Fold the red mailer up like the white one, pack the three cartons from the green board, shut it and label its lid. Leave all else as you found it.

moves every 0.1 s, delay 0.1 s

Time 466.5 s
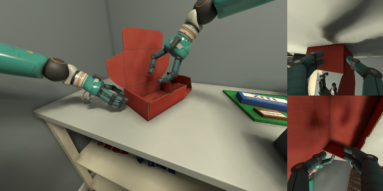C528 R514526342445583500567544440044t500469645i512530647m488530647e591464283 L480548338583553519477500597055t500537645i512465646m488465646e395485271 E500528

R501500500
hold
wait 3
R500500499
R500499498
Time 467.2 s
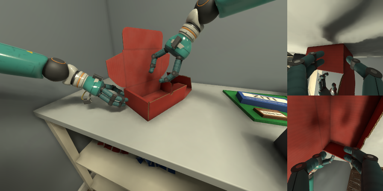C528 R514526342444583501567545441044t500469645i512530647m488530647e592463283 L480548338583553519477500597055t500537645i512465646m488465646e395485271 E500528

hold
L501499500
hold
L500500500
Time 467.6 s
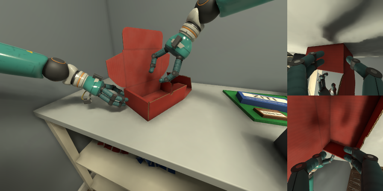C528 R514525341445583501567545441044t500469645i512530647m488530647e592463282 L480548338583553519477500597055t500537645i512465646m488465646e395485271 E500528

R501500500500499499500
R502499501501499499500
R503499501502499500500
R504500501502499500500
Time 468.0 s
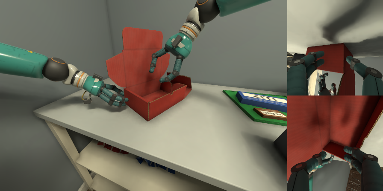C528 R515525342445584501568546443044t500469645i512530647m488530647e592463282 L480548338583553519477500597055t500537645i512465646m488465646e395485271 E500528

R504500501501498500500
R503499501501498500500
R503499500501499500500
R503499501502499500500
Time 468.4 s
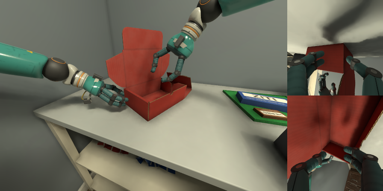C528 R517525342445584502569547445044t500469645i512530647m488530647e593463282 L480548338583553519477500597055t500537645i512465646m488465646e395485271 E500528

R503500501502498500500
R503500501 L500501500
R504499501501499500500
R504499501502498500500
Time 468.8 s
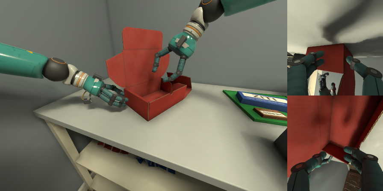C528 R518525343445583502570548447044t500469645i512530647m488530647e594463281 L480548338583553519477500597055t500537645i512465646m488465646e395485271 E500528

R506499501503497501500
R511499503504496501500
R516498504506494500500
R517498504507493500500
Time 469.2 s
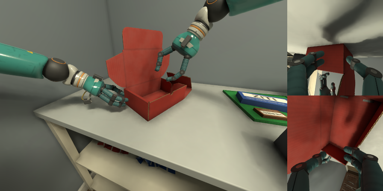C528 R523524344444583504573552455044t500469645i512530647m488530647e597464280 L480548338583553519477500597055t500537645i512465646m488465646e395485271 E500528

R517498504507493501500
R516498505507493501500
R516498505506494501500 L500501500
R517498504506494501500
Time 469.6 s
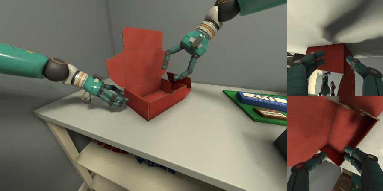C528 R530523346442581507576557468044t500469645i512530647m488530647e602465278 L480548338583553519477500597055t500537645i512465646m488465646e395485271 E500528

R516498504506494500500
R514498504506494500500
R512499503505495501500
R508499502503497501500
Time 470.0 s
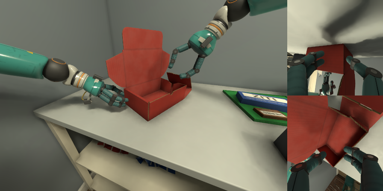C528 R536522347441580509578560480044t500469645i512530647m488530647e605467276 L480548338583553519477500597055t500537645i512465646m488465646e395485271 E500528

R504499501502498500500
R503500501
R503500501501499500500
R504500501501499500500
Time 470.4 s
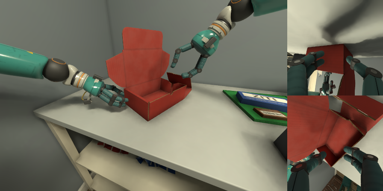C528 R538522348440580509578560483044t500469645i512530647m488530647e605467276 L480548338583553519477500597055t500537645i512465646m488465646e395485271 E500528

R504500501501499500500 L500501500
R504500501501499501500
R503500501501499501500
R503500501502498500500
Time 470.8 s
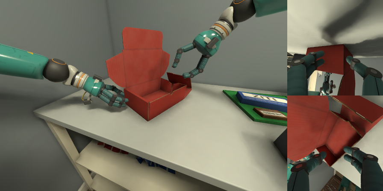C528 R539522348439579509578561485044t500469645i512530647m488530647e606468275 L480548338583553519477500597055t500537645i512465646m488465646e395485271 E500528

R503500501
R504500501501499500500
R503500501501499501500
R503500501501499501500
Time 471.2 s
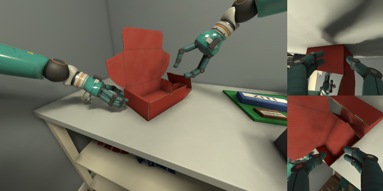C528 R541522349439579510578562488044t500469645i512530647m488530647e606468275 L480548338583553519477500597055t500537645i512465646m488465646e395485271 E500528

R503501501501499500500
R504501501501499500500
R504501501501499501500
R504500501501499501500
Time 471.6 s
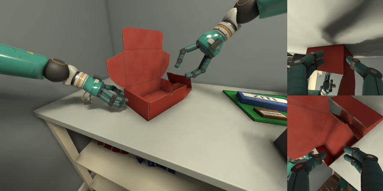C528 R542522349438578510577563491044t500469645i512530647m488530647e607469274 L480548338583553519477500597055t500537645i512465646m488465646e395485271 E500528

R503500501501499500500
R503501501501499500500
R504501501502498501500
R505501501
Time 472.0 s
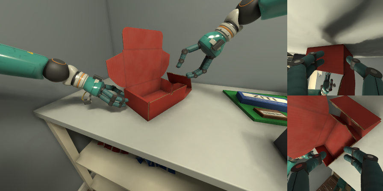C528 R544523350437577510577563494044t500469645i512530647m488530647e608470274 L480548338583553519477500597055t500537645i512465646m488465646e395485271 E500528

R506502501501498501500
R505502501501498501500
R505502502501499501500
R505502502501499501500
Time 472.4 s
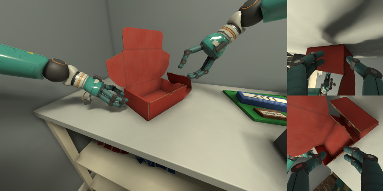C528 R546523350436576510576565496044t500469645i512530647m488530647e608471274 L480548338583553519477500597055t500537645i512465646m488465646e395485271 E500528

R504502501501499501500
R502501501501499501500
hold
hold
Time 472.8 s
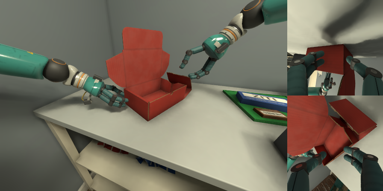C528 R547524351435575510575566498044t500469645i512530647m488530647e608472274 L480548338583553519477500597055t500537645i512465646m488465646e395485271 E500528

R502501500
R504502501501499501500
R506503501501499502500
R506503501501499502500
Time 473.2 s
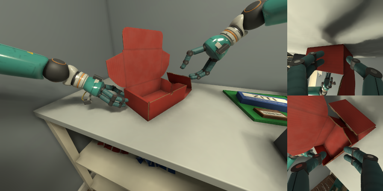C528 R549525351434574510574567499044t500469645i512530647m488530647e608473273 L480548338583553519477500597055t500537645i512465646m488465646e395485271 E500528

R508504503502498502500
R511506504502497503500
R514508504502497504500
R515508504502497505500
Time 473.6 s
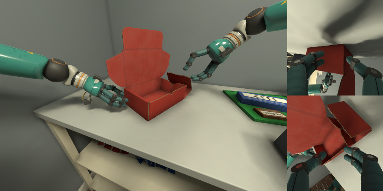C528 R553527353430571510571570504044t500469645i512530647m488530647e608476274 L480548338583553519477500597055t500537645i512465646m488465646e395485271 E500528

R514509504502497504500
R513509504502497504500
R510506503502498503500 L500500500
R507505502501499502500
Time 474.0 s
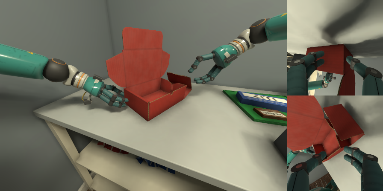C528 R558530354425566509566574509044t500469645i512530647m488530647e605481275 L480548338583553519477500597055t500537645i512465646m488465646e395485271 E500528

R505503502501499502500
R504503502
R504503501501499501500
R504503501
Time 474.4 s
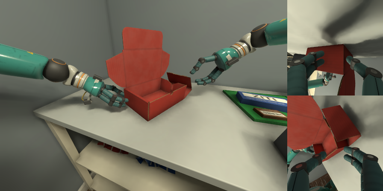C528 R560531355424564509565576511044t500469645i512530647m488530647e603482276 L480548338583553519477500597055t500537645i512465646m488465646e395485271 E500528

R503503501500499501500
R502503501500499502500
R502503501
R502503500500500501500
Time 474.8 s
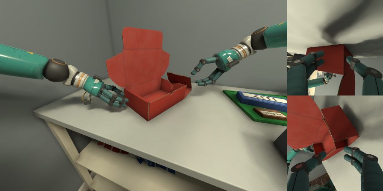C528 R562533355422562508563577512044t500469645i512530647m488530647e600484277 L480548338583553519477500597055t500537645i512465646m488465646e395485271 E500528

R502503501
R502504501501500501500
R501504501501499501500
R502505500500499501500
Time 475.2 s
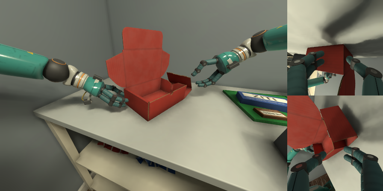C528 R562534356421561508562578513044t500469645i512530647m488530647e598485278 L480548338583553519477500597055t500537645i512465646m488465646e395485271 E500528

R501505500500499502500
R501505501
R500505501500500501500
R501505500500500501500
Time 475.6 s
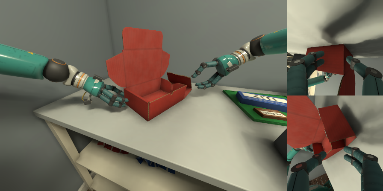C528 R563536356420559508560579514044t500469645i512530647m488530647e593486280 L480548338583553519477500597055t500537645i512465646m488465646e395485271 E500528

R500506499500500502500e482503507
R499505499e480503507
R498503499e488502504
R499502499e495502502
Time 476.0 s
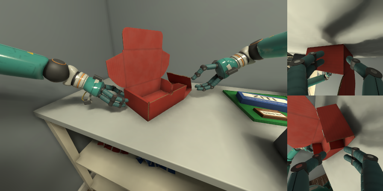C528 R562538356419558508558580514044t500469645i512530647m488530647e587488282 L480549338583553519477500597055t500537645i512465646m488465646e395486270 E500528

Re498502501
hold
hold
hold
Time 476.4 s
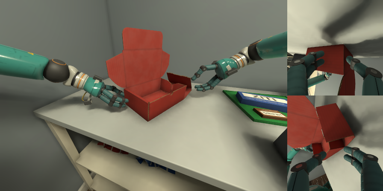C528 R562538356419558508558580514044t500469645i512530647m488530647e586488282 L480549338583553519477500597055t500537645i512465646m488465646e395486270 E500528

R503500499e517500495 L492500493t500496500i500504500m500504500
R504498497e531499489 L485498484501500501500t500495500i500505500m500505500
R505495496e529498489 L490494476502502503500t500495500
R504495495e519497492 L502489471502505506500t500495500i500505500m500505500
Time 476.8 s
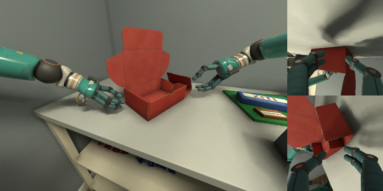C528 R564537355419558508558580514044t500469645i512530647m488530647e596487279 L476547332582554519478498598048t500533645i512468646m488468647e390482267 E500528

R504497496e514498494 L515487468503507509500t500495500i500505500m500505500
R505498496e513498494 L523485469504509512500i500503500m500503500
R505498496e511498495 L522485476505510513500t500486496i500511498m500511498
R505497496e510498495 L516485485505510514500t500495499i500504499m500504499
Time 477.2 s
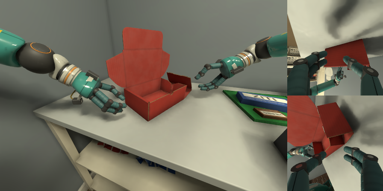C528 R565537353419558508558580514044t500469645i512530647m488530647e600486276 L483543320575564514489491599039t500529645i512472646m488472646e390470268 E500528

R504497496e510498495 L511488491505510515500t500501500i500500501m500500501
R504497496 L509489496505511515500t500506502i500496501m500496501
R504497496 L507490499505511515500
R504497495 L506490501505511515500
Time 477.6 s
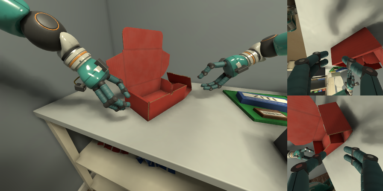C528 R567535351419558508558580514044t500469645i512530647m488530647e605485274 L488538317559580509510482598036t500527645i512474647m488474647e404448275 E500528

R505497494500502500500 L505490502505510514500
R505497492 L506491502505510514500
R505497491500503500500 L506492503506511515500
R504498489500504499500 L506492504506511515500
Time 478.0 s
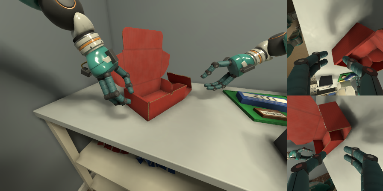C528 R569534348419558510559580512044t500469645i512530647m488530647e610484270 L490534317545589508527478594037t500527645i512474646m488473647e413439277 E500528

R504499488500504499500 L506493504505510515500
R504498488500504500500 L506494504505510515500
R504498489500505500500 L506495506506510514500
R504498489500505499500 L506496507506510514500
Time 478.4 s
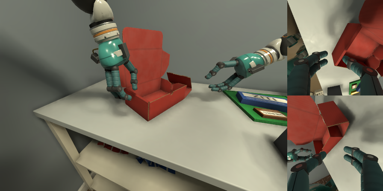C528 R571533343421559516560579507044t500469645i512530647m488530647e621481261 L492532320523597511548479585037t500527645i512474646m488473647e430430278 E500528

R504498488500504499500 L506497507505510515500
R505499488500504499500 L507499508505511515500
R505499489500504500500 L507500510506511514500
R504498489500504500500 L507501510506510514500
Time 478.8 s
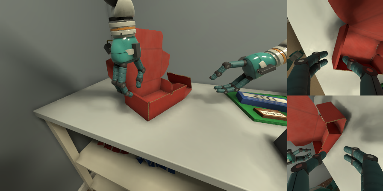C528 R573533338423560521562579503044t500469645i512530647m488530647e627478254 L494531324504599517565485575037t500527645i512474646m488473647e444428279 E500528

R504499488500504499500 L507500510506510515500
R504499489500504499500 L506500510505510514500
R502499493 L503501506503506508500
R500499498500501500500 L501501502
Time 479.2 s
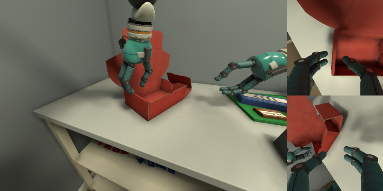C528 R575532334425561525563578500044t500469645i512530647m488530647e631476248 L496532327488596524576493565037t500527645i512474646m488473647e455429278 E500528

R499500500 L500500501501500500500
L500500500
hold
L500501500
